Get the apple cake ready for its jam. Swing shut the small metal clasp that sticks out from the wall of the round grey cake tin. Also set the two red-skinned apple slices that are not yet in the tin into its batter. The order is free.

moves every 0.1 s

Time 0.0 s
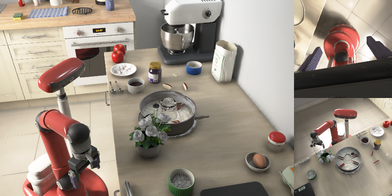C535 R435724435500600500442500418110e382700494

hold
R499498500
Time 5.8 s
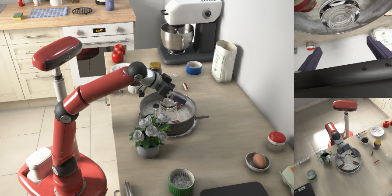C535 R533667496574562524472496596110e412675480

R539511500510505501500e538512492
R535510500509505501500e535511506
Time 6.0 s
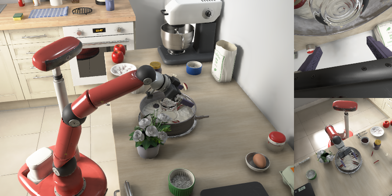C535 R541669496575561526475489596110e420677477

R536513501509505501500e534511514
R536516502510505501500e532512517
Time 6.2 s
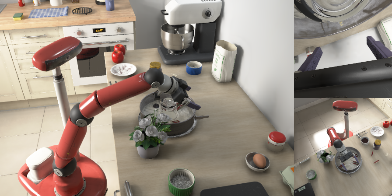C535 R549673496575560527479483596110e427680480

R530516501509505501500e525510515
R521514500507504501500e517507512
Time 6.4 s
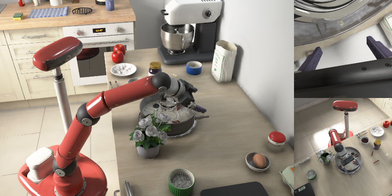C535 R555676497575559529482476596110e433682483

R510508499504503500500e508503507
hold
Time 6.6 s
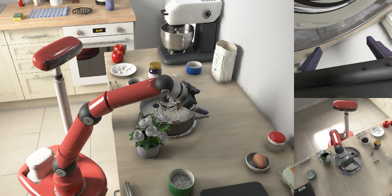C535 R557678497576559529484474595110e434682485

hold
hold
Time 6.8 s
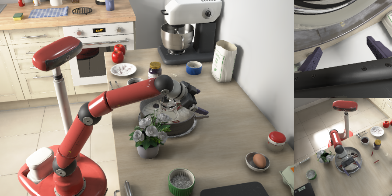C535 R557678497576559529484474595110e434682485

R501506499498498501500
R504513500495495502500
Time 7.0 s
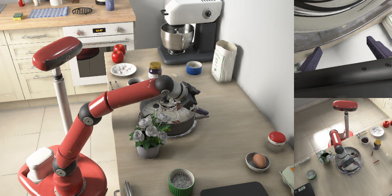C535 R557679497575560529483476595110e435683485

R506518500493494503500
R506517502493494503500
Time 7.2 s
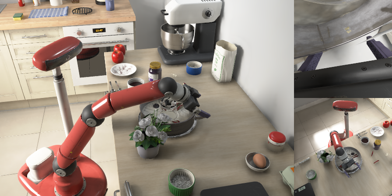C535 R559683497572563529479480596110e438684484

R502511506494494502500
R499506511495494502500
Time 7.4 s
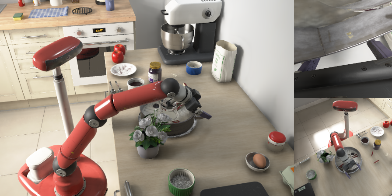C535 R560686498570565529475484595110e440686484

R495501515496494502500
R493501516496494503500
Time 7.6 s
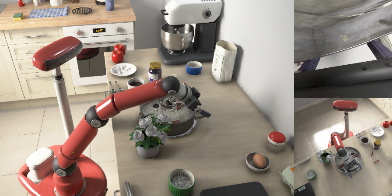C535 R559686502567568530471486595110e441686485

R491500516496494503500
R489500515496494504500
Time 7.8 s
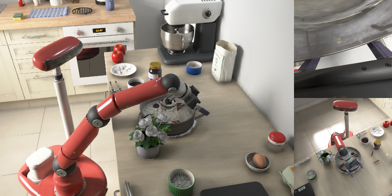C535 R557686505564570531468488594110e443687486

R488499512496495504500
R489500509497496503500
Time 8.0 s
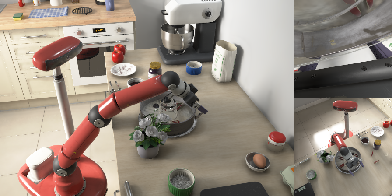C535 R555686507561573531465490593110e444688487

R490500507497496502500
R490500506498496502500
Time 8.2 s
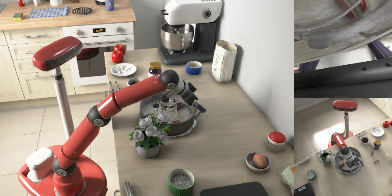C535 R553687508559574531462491592110e443688488

R494499504499498502500
hold
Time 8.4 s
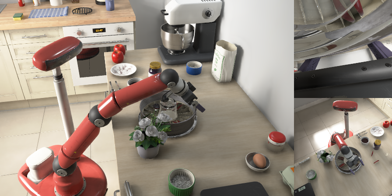C535 R553687509558575532461491592110e444688488

R498499500
hold
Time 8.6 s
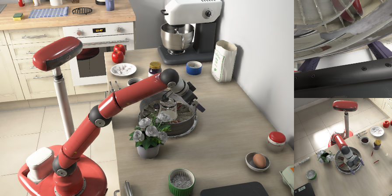C535 R553687509558575532461491592110e444688488

hold
hold
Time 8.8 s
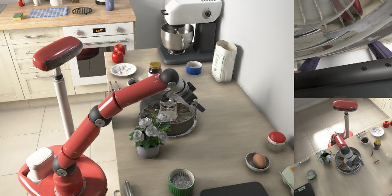C535 R553687509558575532461491592110e444688488

R499489499501501494500
R499478501501501488489
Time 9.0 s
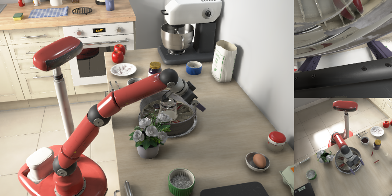C535 R553684509562572532461492592110e443687488

R492471509496495486500
R487474519490488487483
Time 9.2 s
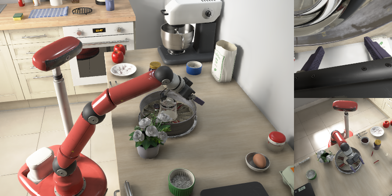C535 R551678512567567532456500590092e438684489

R484479527485485488500
R482485532482485489490
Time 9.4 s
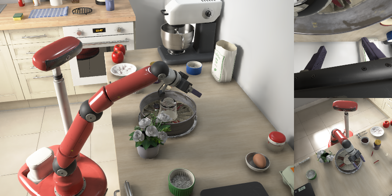C535 R548675517569565532448514584081e434682490

R481491537480486490500
R481496538479486491490
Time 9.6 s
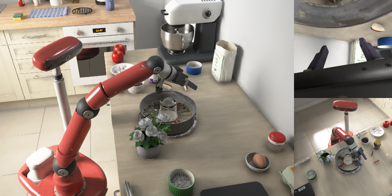C535 R545673525570565529441530575071e431681493

R483500538478487493500
R485503537477488494491
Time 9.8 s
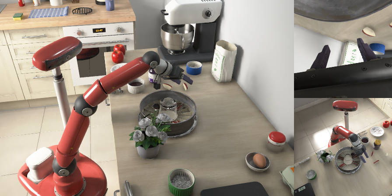C535 R541674533571566525436544564061e428680496

R488507535477488495500
R489509533477487495491
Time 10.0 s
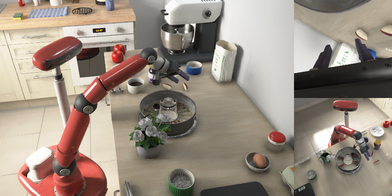C535 R539675540571567520433555550051e427680500

R492511530477487496500
R494512528477487497492
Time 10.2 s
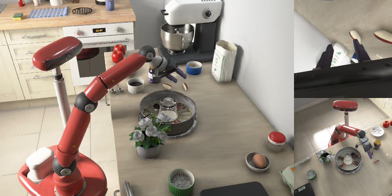C535 R538678547571568516431564533043e427680503

R497514524477486498500
R500516520478486499493
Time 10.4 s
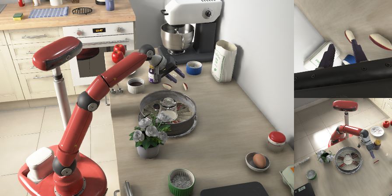C535 R538681551570570512429569515035e429682506

R503515515480487500500
R504514511483488501497
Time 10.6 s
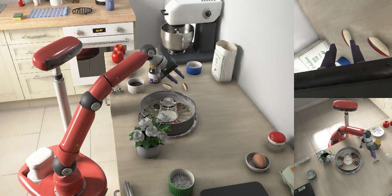C535 R539684554569572508428570499031e432683509

R504512507487490501500
R503508503491493500500
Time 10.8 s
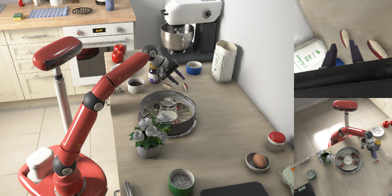C535 R540687556568573506428568488031e434685511

R501503501
R499500500499499500500
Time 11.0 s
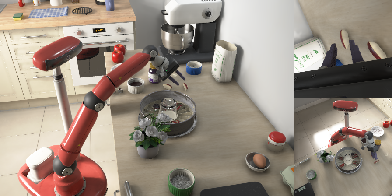C535 R540688556568573506429568485031e434686511

hold
hold
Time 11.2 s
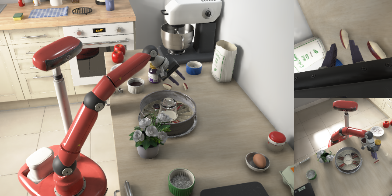C535 R540688556568573506428568485031e435686512

R503505500
R508510502
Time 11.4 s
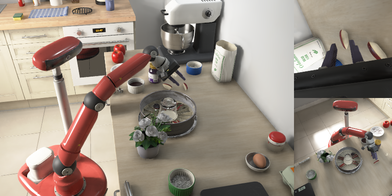C535 R541689556568573506428568485031e435686512

R511513503500501499500
R510512502501501499497
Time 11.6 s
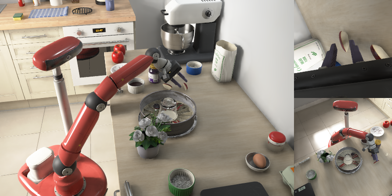C535 R544692557569573506429568486031e436687512

R509511502
R509511501501500499500
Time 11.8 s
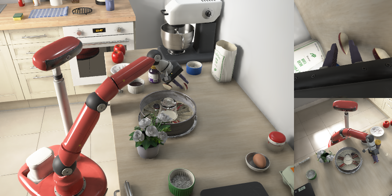C535 R546694557569572506429569486028e437687512

R506508501
R501504500
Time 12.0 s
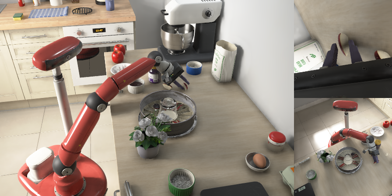C535 R547695557569572507429569487028e437687512

R500504500500500500497
hold
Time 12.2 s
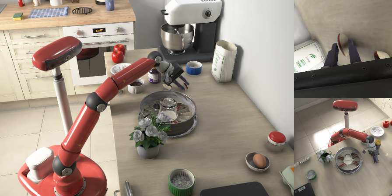C535 R547695557569572507429570487024e437687512

R500503500500500500497
hold
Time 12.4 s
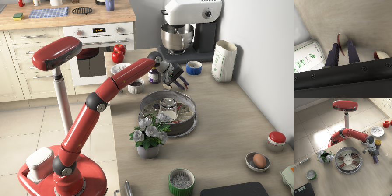C535 R547696557569572507429570487021e437687512

R500502500500500500497
hold
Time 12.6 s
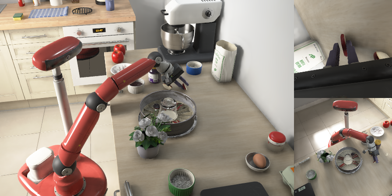C535 R547696557569572507429569487018e437687512

R500501499499500500497
hold
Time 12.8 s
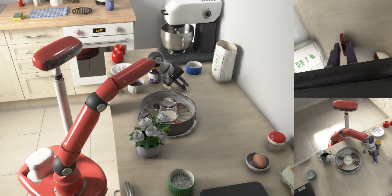C535 R547696557569572506429569486015e437687512

R500500499500500500497
hold
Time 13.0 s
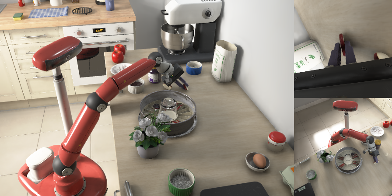C535 R547696557569572506429569486012e437687512

R499499499500500500497
hold
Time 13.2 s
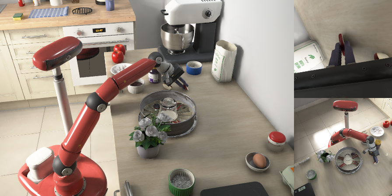C535 R547696557569572506429569486009e437687512

R499499500500500500497
hold
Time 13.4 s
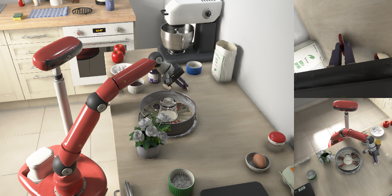C535 R547697557569572506429569486008e437687512

hold
hold
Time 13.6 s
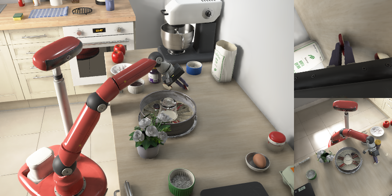C535 R547697557569572506429569486008e437687512

hold
hold
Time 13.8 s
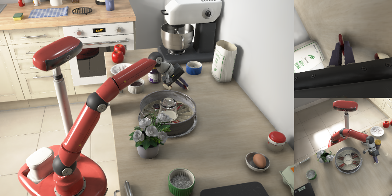C535 R547697557569572506429569486008e437687512

R498498500
hold
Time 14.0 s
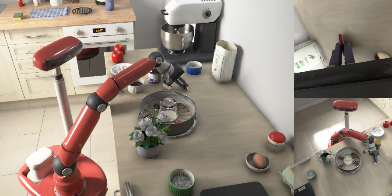C535 R547696557569572506429569486008e437687512

hold
R498499500
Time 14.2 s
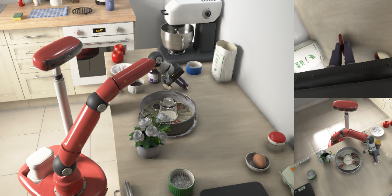C535 R547696557569572506429569486008e437687512

hold
R497498500500500499500
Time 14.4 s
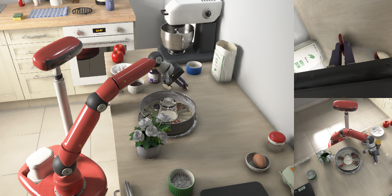C535 R547696558569572506429569486008e437687512

R491491498
R484482497500499499500
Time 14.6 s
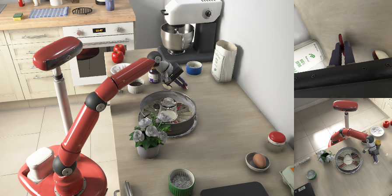C535 R545694557569572506429569486008e436687512

R479476494496496499500
R478475491491491500500
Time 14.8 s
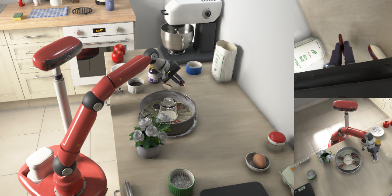C535 R541689556570572506430569481008e433685511

R476474486486487502500
R474474480483484503500
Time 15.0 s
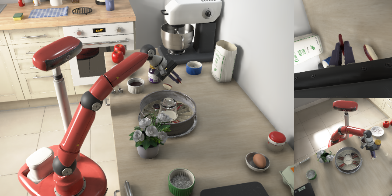C535 R536684553568573506432565467008e432684510

R472475475482482504500
R470477472483481505500
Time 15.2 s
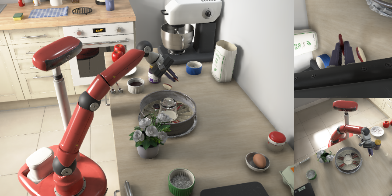C535 R531679548565576505436558450008e430682508

R470480468484480506500
R468483464485480507500
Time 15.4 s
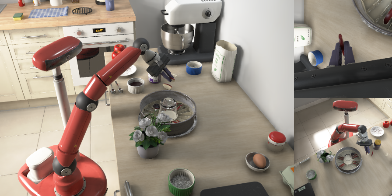C535 R525675541561579505442549435008e428681505

R468487460486480507500
R468490458486479508500
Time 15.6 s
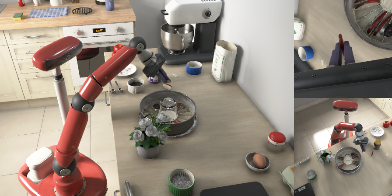C535 R518673533556583506450539423008e424679501

R469493455487479508500
R471496454488479508500
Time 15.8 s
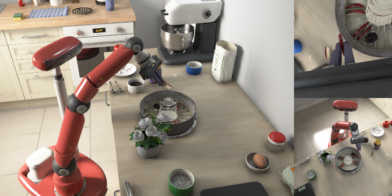C535 R512672524550586506460530413008e421677497

R473498454488478508500
R475499455488478508500
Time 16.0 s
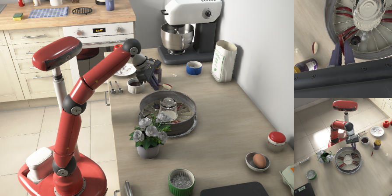C535 R508672517546589507470522407008e417676493

R477501457489478508500
R479501458489478508500
